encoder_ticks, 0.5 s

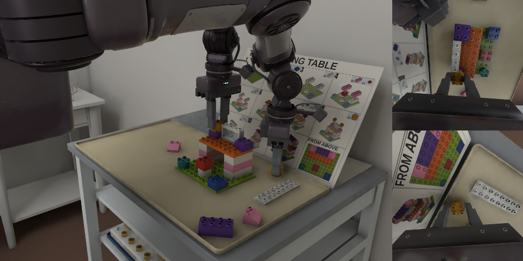R joints 95 9 -126 56 -62 23 18, 610 -122 26, 0 0 -100, -83 -56 0, 39. L joints 106 6 -118 74 -70 22 66, 546 24 115, 0 0 -100, -100 3 0, 30. Torso joints 685. Base. Camera -60 -610 422, 60 72 -35, 77 -64 0
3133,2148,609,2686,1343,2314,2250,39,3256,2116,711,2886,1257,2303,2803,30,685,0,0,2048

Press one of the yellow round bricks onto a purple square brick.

3132,2146,607,2683,1343,2317,2244,0,3256,2115,710,2884,1256,2304,2801,45,685,0,0,2048
